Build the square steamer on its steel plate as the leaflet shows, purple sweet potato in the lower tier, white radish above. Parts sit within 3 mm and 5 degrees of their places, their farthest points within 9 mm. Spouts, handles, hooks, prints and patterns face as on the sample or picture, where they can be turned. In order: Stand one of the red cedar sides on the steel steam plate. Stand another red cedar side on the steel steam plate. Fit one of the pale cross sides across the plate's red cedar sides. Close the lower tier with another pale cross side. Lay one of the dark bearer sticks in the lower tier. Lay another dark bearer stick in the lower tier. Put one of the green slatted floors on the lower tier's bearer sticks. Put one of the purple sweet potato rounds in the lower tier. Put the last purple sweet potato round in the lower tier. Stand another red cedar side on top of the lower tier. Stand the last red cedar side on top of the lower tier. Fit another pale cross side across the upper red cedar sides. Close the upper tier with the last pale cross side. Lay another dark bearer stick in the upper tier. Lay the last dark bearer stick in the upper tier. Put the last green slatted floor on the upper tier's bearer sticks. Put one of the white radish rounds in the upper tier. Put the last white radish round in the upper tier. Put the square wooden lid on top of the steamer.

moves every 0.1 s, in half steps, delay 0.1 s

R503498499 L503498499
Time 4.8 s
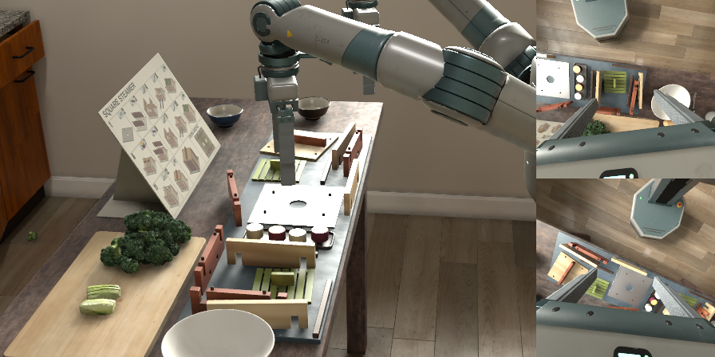C525 R544665722500600500507500400128e583613796 L497661609500600500507500400128e565607558

B499498495
B498493481
B496487462
B494482447
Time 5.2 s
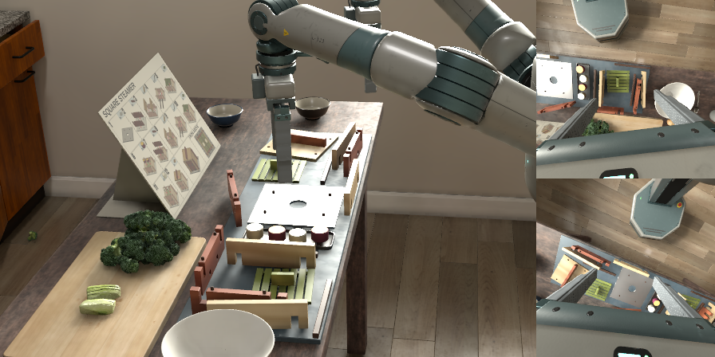C525 R548664730500600501502501400128e591613802 L495661618500600501502501400128e560607566

B492480438
B492479436
B492481442
B494485455
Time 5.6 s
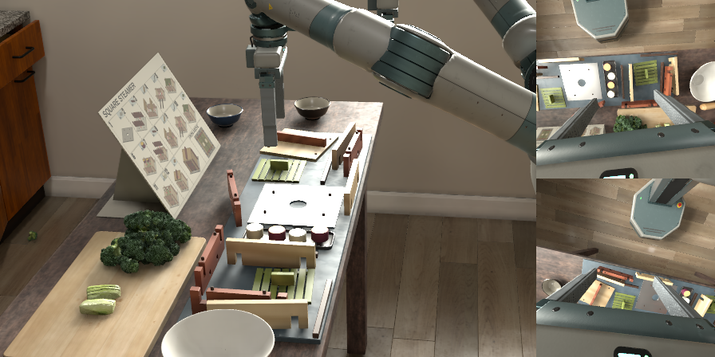C525 R565665759500600500484500401128e621613821 L494660659500600500484500401128e548607593

B496491472
hold
R497498491
hold
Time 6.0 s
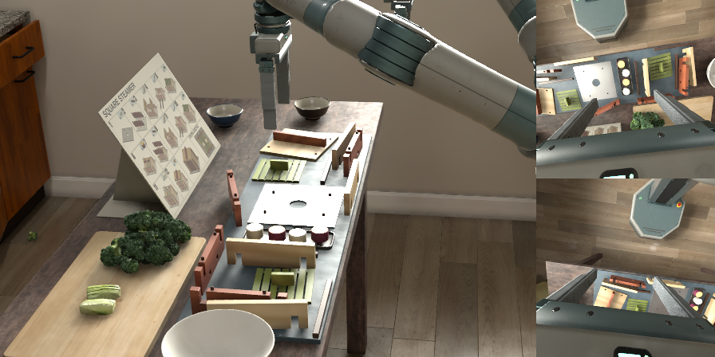C525 R571665765500600500479500402128e629612825 L495661668500600500479500402128e546607601

hold
hold
hold
hold
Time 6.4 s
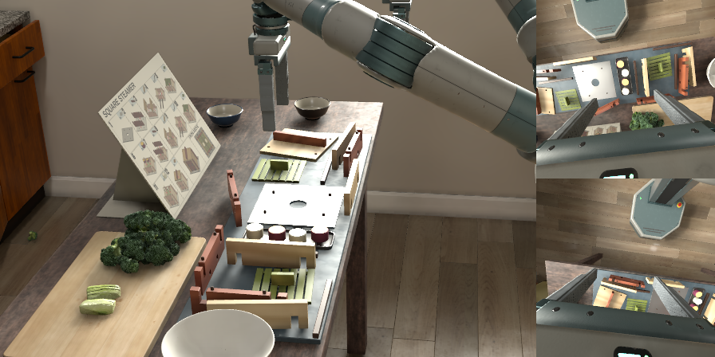C525 R571665765500600500479500402128e629613825 L495660669500600500479500402128e545607601

hold
R483508500500500500460 L492514509500512500460
R464520507500500500460 L484532523500524500460
R439536515500500500460 L475550541500536500460
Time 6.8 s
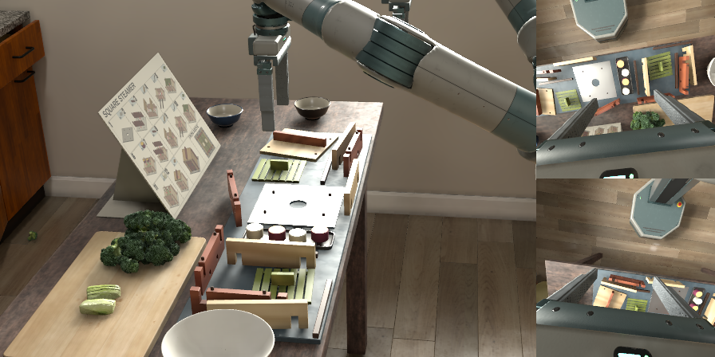C525 R568666765500600500479500402095e627613825 L494662670500600500474500404099e544609603

R422544520500500500460e451518491 L470560548500540500460
R409552521502500501463e444518486 L466562550500544500460
R403556522e439520483 L468562551502546501465
R398560523e433526481 L468562551502546501500
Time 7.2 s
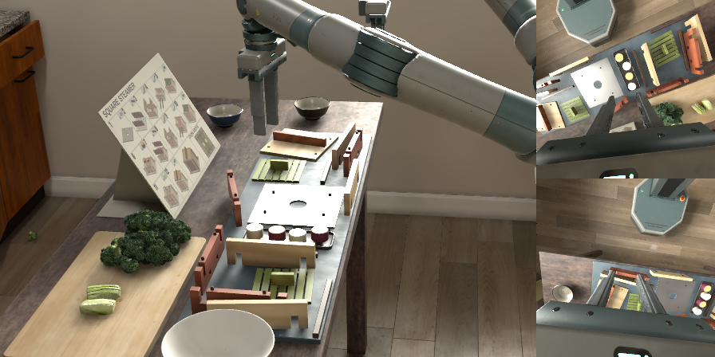C525 R553675769501600500479500402049e618617823 L488673679501600500450500413024e539616612

R395560523e430528479 L466564550502546501500
R394560525e427530475 L465564551500546500500
R394560525e429532474 L465564551501546503500
R403560522e432532471 L467564552501546503500
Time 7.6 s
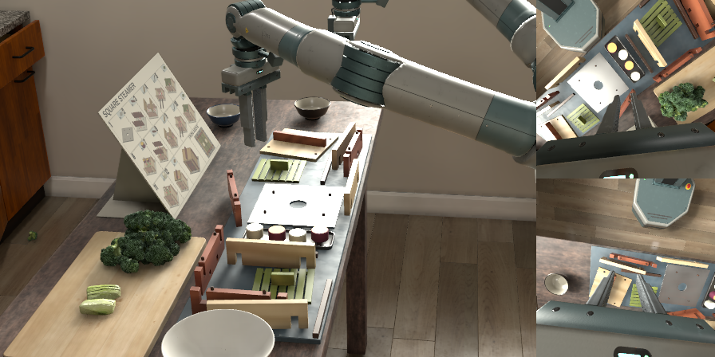C525 R535686774501600500479500402049e607621819 L481685688501600500428500431024e535625622

R416556518 L468564551501546503500
R439552512 L469562549500546500500
R460546509 L468562548502546501500
R481530504 L466564550502546501500
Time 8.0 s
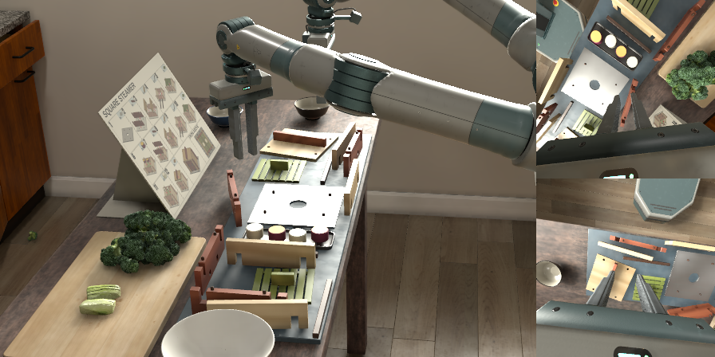C525 R522696777501600500479500402049e598627815 L475696698501600500412501453024e533634635

L468564551501544503500
L469564549501542503500
L473564544501540503500
L479560531502530501500
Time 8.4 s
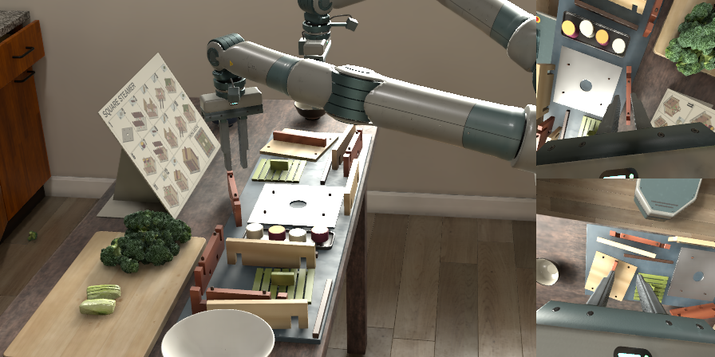C525 R521698777500600500479500402049e598628815 L469708706500600500402500478024e534645650

L488550518499520502500
L496530507
hold
hold
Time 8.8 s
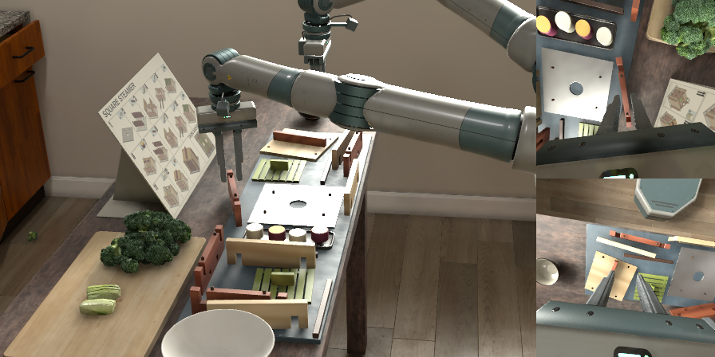C525 R521698777500600500479500402049e598627815 L467715709500600500401500487024e536651658

L505498496502500501500
hold
hold
L506498494
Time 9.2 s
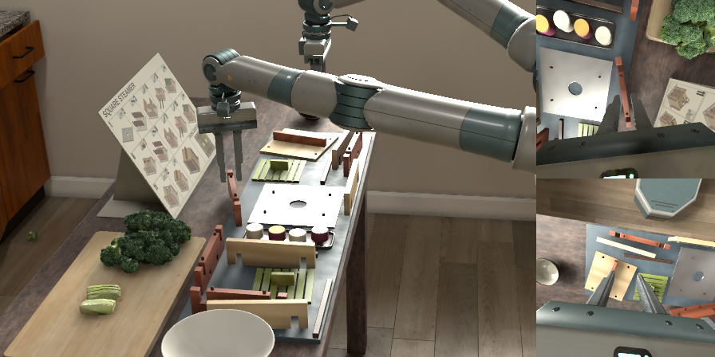C525 R521698777500600500479500402049e598627815 L467715710500600500401500487024e536651658

L506498494
R504496498
R505496496
hold
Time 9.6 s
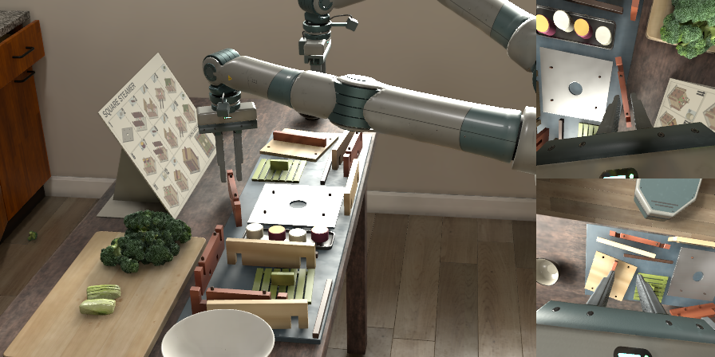C525 R522697777500600500479500402049e598627816 L467715709500600500401500487024e535651657

hold
hold
L508504496
L511510495
L511520495
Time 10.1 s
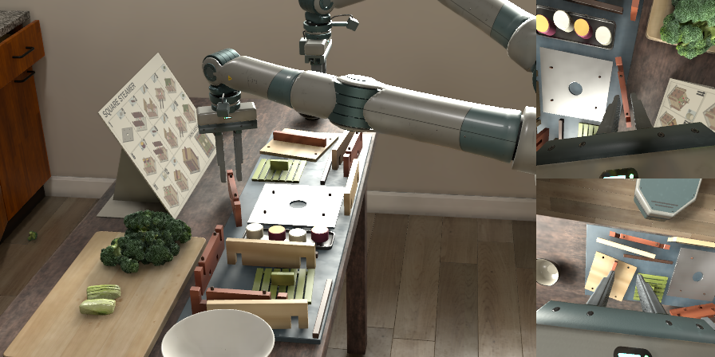C525 R522697777500600500479500402049e598627816 L467715710500600500401500487024e535651656

L508530496
L507536497e499520509
L505536496
L505530496
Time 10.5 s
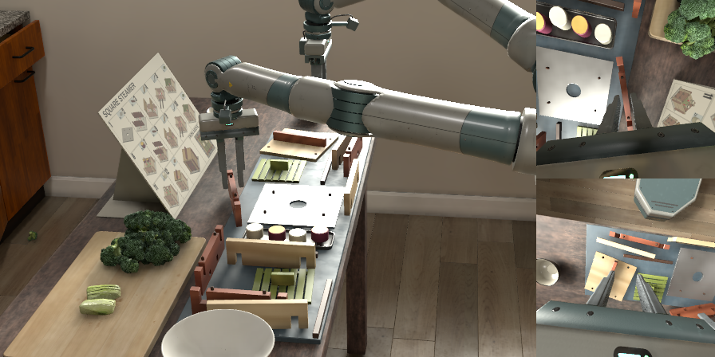C525 R522697777500600500479500402049e598627816 L468721709500600500401500487024e534653654

L505520496
L505512496
hold
hold
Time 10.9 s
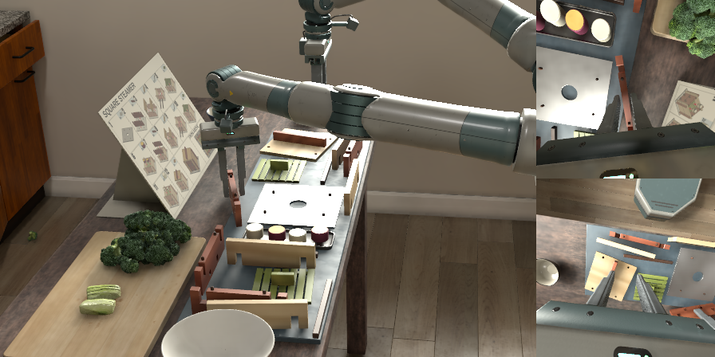C525 R522697777500600500479500402049e598627816 L468724709500600500401500487024e534654654

L502496497500500500476
hold
hold
L505498496
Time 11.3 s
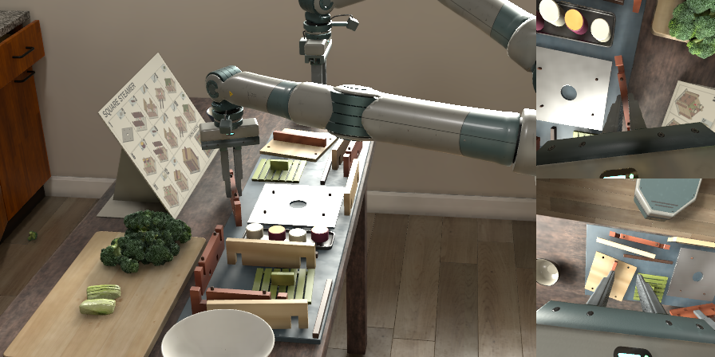C525 R522697777500600500479500402049e598627816 L468724709500600500401500487012e534654654

hold
hold
hold
hold
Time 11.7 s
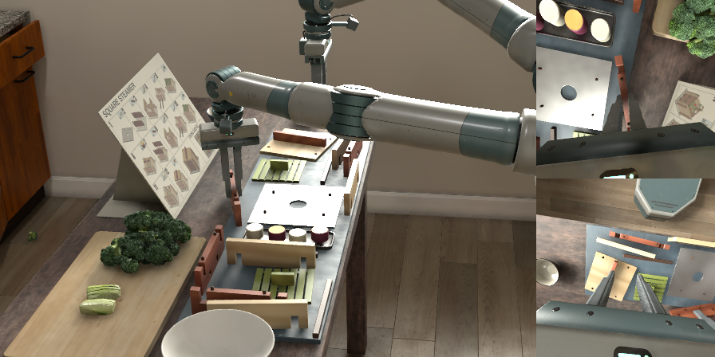C525 R522697777500600500479500402049e598627816 L468724709500600500401500487012e534654654

hold
L508496496
L509496494
hold
L506496494
hold
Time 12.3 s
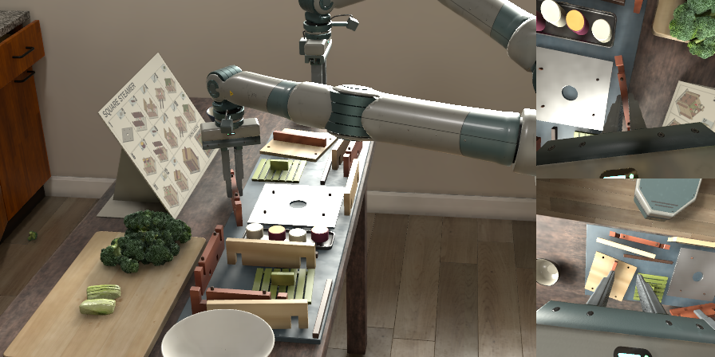C525 R522697777500600500479500402049e598627816 L468724709500600500401500487012e533654653

hold
hold
L508482496500502500500
L514468497500506500500
L530456499500514500500
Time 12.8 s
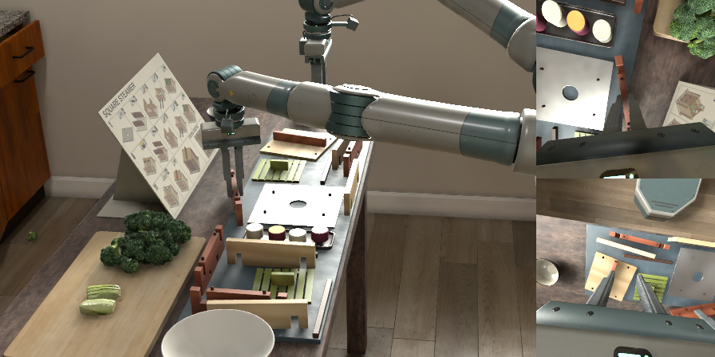C525 R522697777500600500479500402049e598627816 L469723709500600500401500487012e533652652

R502496497 L550456500500522500500
L569464501501530498500e491462446
L578476502501536498500e493466447
L578492502501536498500e493478457
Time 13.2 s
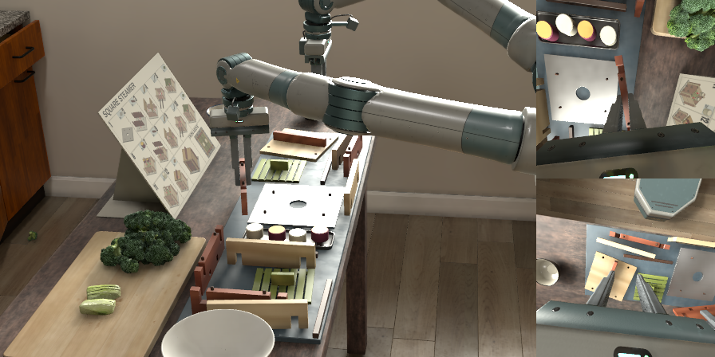C525 R522697777500600500479500402049e598627816 L477716710500600500400500501012e532645642

L570504504501534498500e495490468
L549512502501524498500
L531518501501514498500
hold
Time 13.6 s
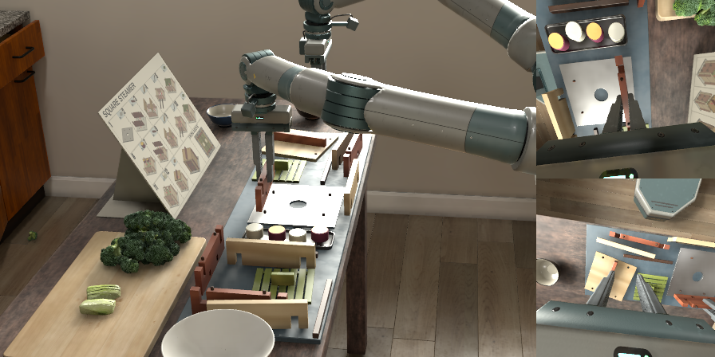C525 R522697777500600500479500402049e598627816 L488717711500600500402500519012e531643636

L507508497
hold
hold
hold
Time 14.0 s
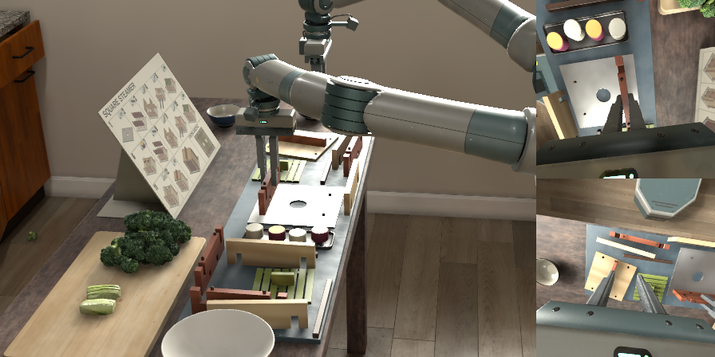C525 R522697777500600500479500402049e598627816 L489719711500600500402500521012e531644636

hold
hold
L501498498
L498498499
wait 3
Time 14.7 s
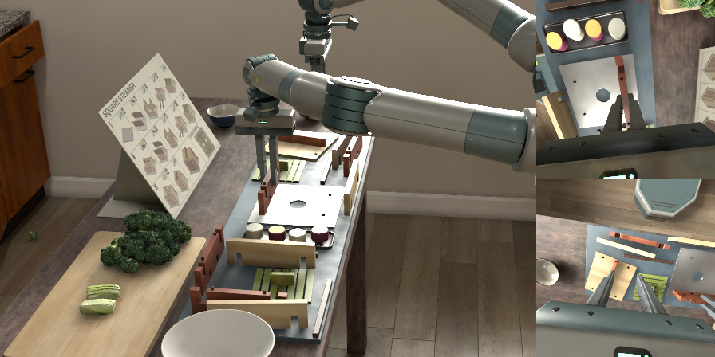C525 R522697777500600500479500402049e598627816 L488719711500600500402500521012e531644637

hold
L501500498499500502500
L500502500
L499506502
L500508500498500499500
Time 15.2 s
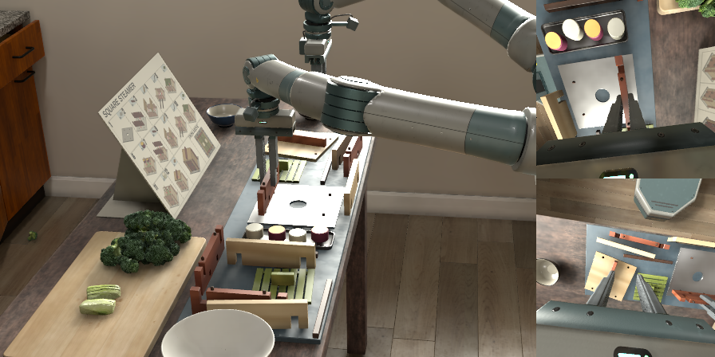C525 R522697777500600500479500402049e598627816 L488719711500600500402500521012e531644637

L501510498
L502512497
L502512497
L502512497
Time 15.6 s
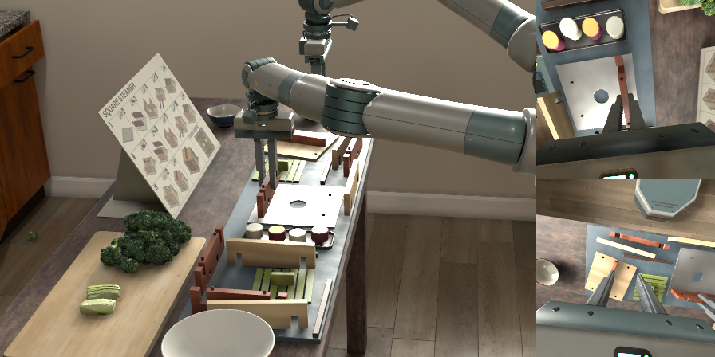C525 R522697777500600500479500402049e598627816 L488722711501600499402501521012e531646638

hold
hold
hold
L503500499500500500510
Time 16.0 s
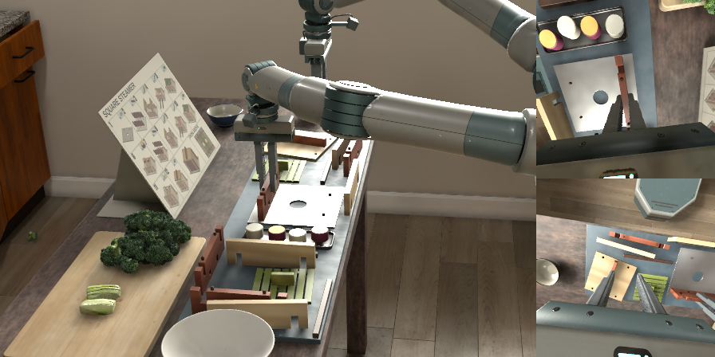C525 R522697777500600500479500402049e598627816 L488723711501600499402501521012e531647638

hold
hold
L502496497
hold
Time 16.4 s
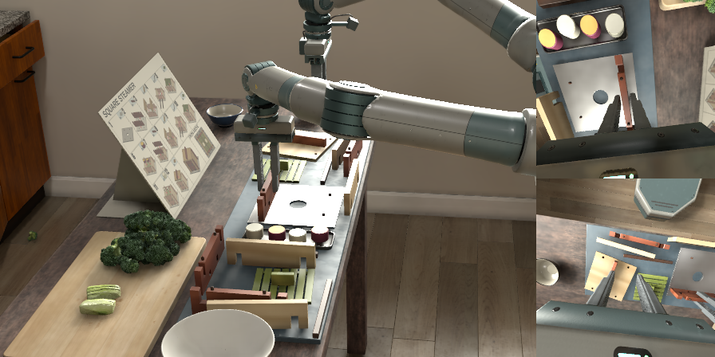C525 R522697777500600500479500402049e598627816 L488723711501600499402501521022e531647638

hold
hold
L501476498
L501450498
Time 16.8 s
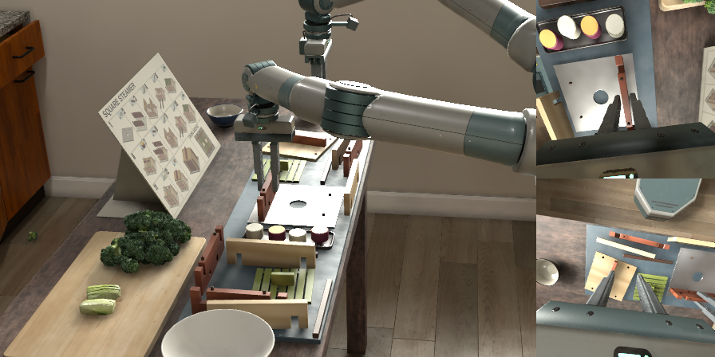C525 R522697777500600500479500402049e598627816 L488722711501600499402501521022e531646638

L501418498
L501404491e512454503
L489410463e508454484
L473432429502500501503
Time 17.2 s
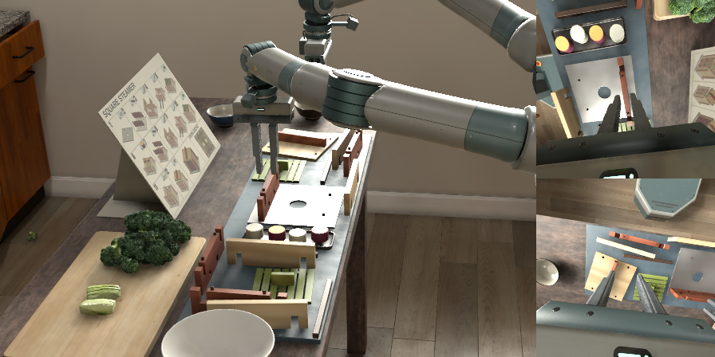C525 R522697777500600500479500402049e598627816 L487708710500600499402501521022e532638637

L459466400
L451492383
L449510376e489514423
L449514376e493512428
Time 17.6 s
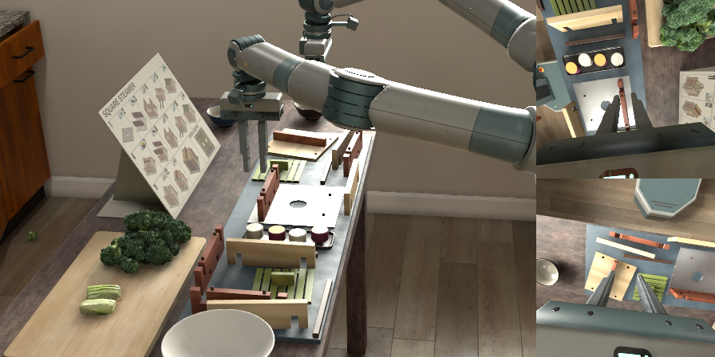C525 R522697776500600500479500402049e598627816 L479704692500600500402500521025e531637623

L450512377
L449512379
L449514376
L449514376e500520447
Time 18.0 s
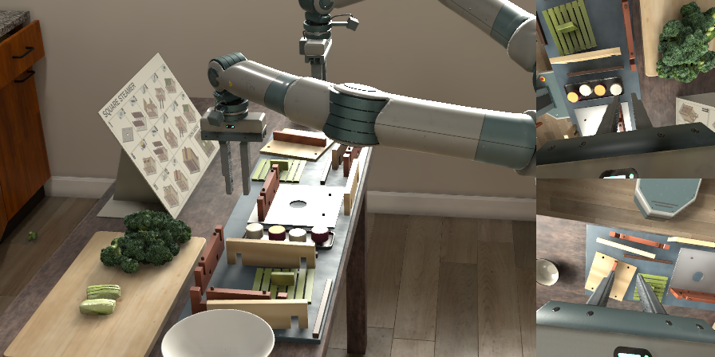C525 R522697777500600500479500402049e598627816 L470707671500600500402500521025e530640610

L450514377e501518452
L451512380499498502500e501518460
L456512390e500520468
L463514405e498520477
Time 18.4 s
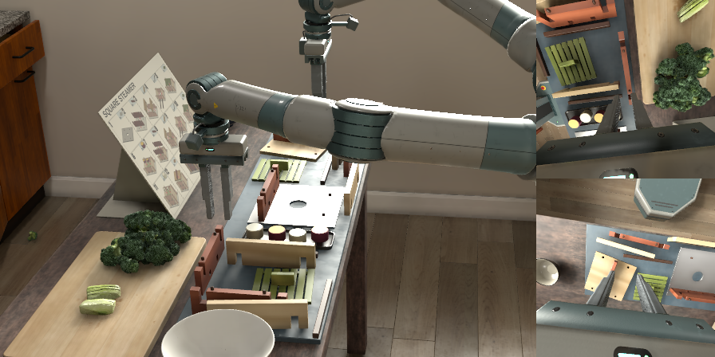C525 R522697777500600500479500402049e598627816 L461710650500600500402500520025e531642600

L475522437
L487530465
L496524488
hold
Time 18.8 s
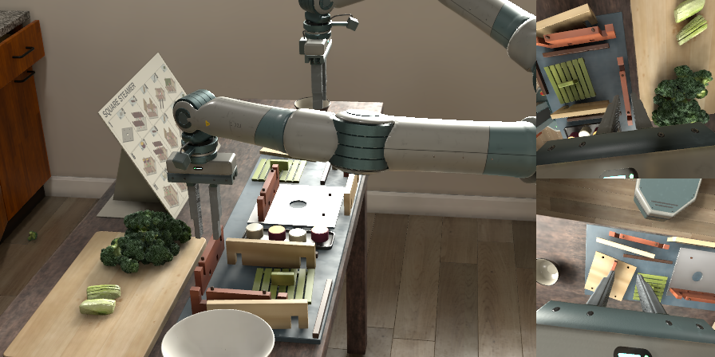C525 R522697776500600500479500402049e598627816 L457714641500600500402500520025e531645597

L502500501
hold
hold
L503498499
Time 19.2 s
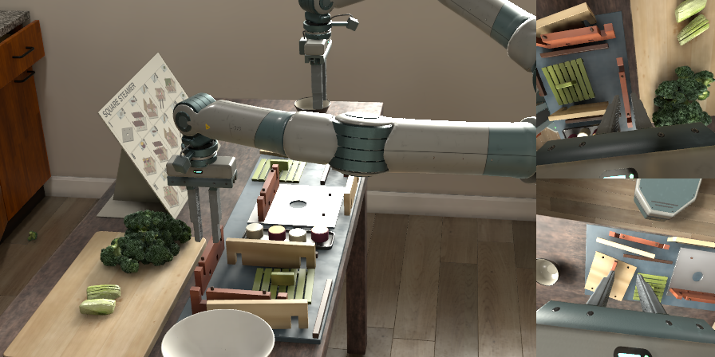C525 R522697777500600500479500402049e598627816 L457715642500600500402500520025e531646597

hold
hold
L503498499
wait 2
L504508501
L504518501
L504528501
L504532498
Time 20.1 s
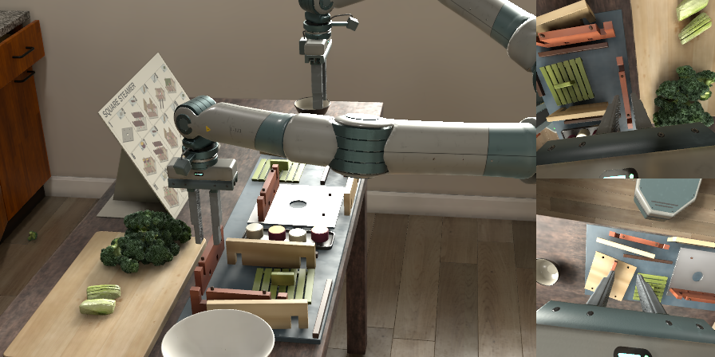C525 R522697777500600500479500402049e598627816 L458717642500600500402500520025e531647597

L504532498
L504530498
L503524499
L503518499
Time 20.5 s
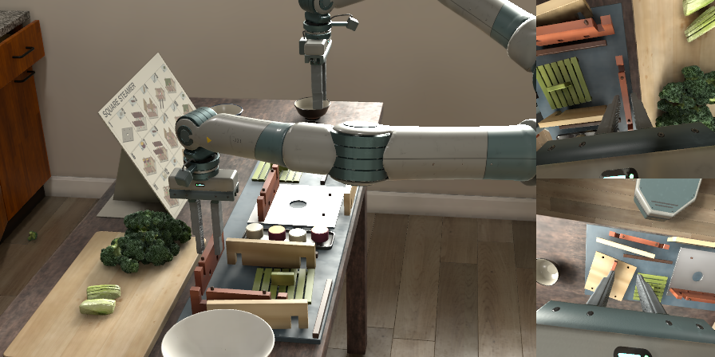C525 R522697776500600500479500402049e598627816 L458723642500600500402500520025e531650597

hold
hold
hold
L503498499500500500475
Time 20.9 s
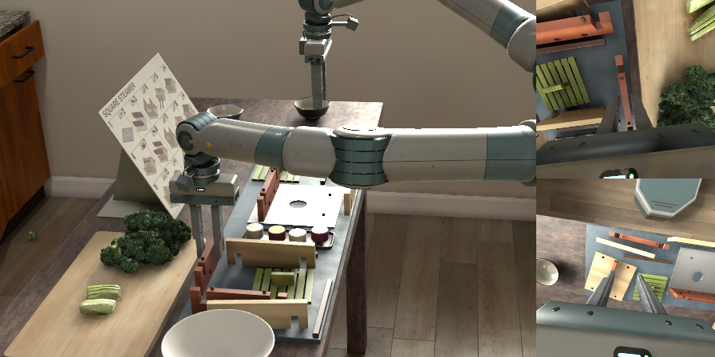C525 R522697777500600500479500402049e598627816 L458724642500600500402500520025e530651596

hold
hold
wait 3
L503480499
L503460499
